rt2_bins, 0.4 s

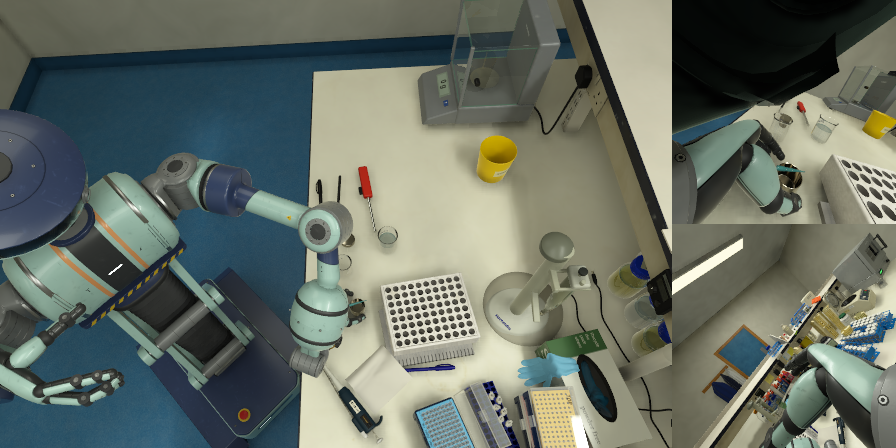R 364 -57 1457, 14 98 -13, 99 -14 -2, 96, tips 15 -12 123, 21 106 124, 4 106 125, -13 107 122. L 450 354 924, 27 75 -60, 94 -34 0, 34, tips 15 -13 124, 15 -81 125, 6 -44 74, -10 -40 66. Camera 759 98 2094, -39 29 -88, 70 71 -7

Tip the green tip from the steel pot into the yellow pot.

0 128 128 128 128 128 128 0 128 128 128 128 128 128 128 128 128 128 128 128 128 128 126 128 128 128 165 128 128 128 128 128 128 128 128 128 128 128 128
